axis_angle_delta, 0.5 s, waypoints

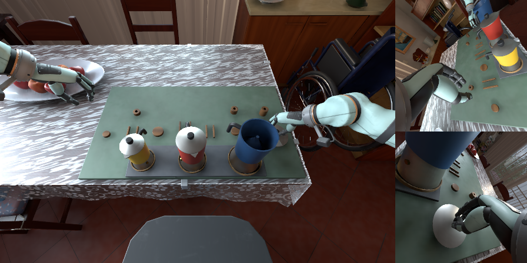R 459 -275 816, 0 0 -100, 56 83 0, 10, tips 13 28 104, 18 51 105, 3 51 105. L 467 314 973, 0 0 -100, -50 87 0, 23, tips 13 -21 105, 18 -57 106, 3 -57 106. Head 0 49. Camera 153 0 1319, 52 0 -85, 0 -100 0

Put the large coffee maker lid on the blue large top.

right position: -1.9 2.5 16.2; rotation: 0.01 0.00 1.00 19.3; gripper: 0.0; thumb: 0.1 1.3 -0.4; index: -0.1 -0.9 -0.3; middle: 0.0 -0.5 -0.2
left position: 0.0 0.0 0.0; gripper: 2.3; thumb: 0.0 0.0 0.0; index: 0.0 0.0 0.0; middle: 0.0 0.0 0.0
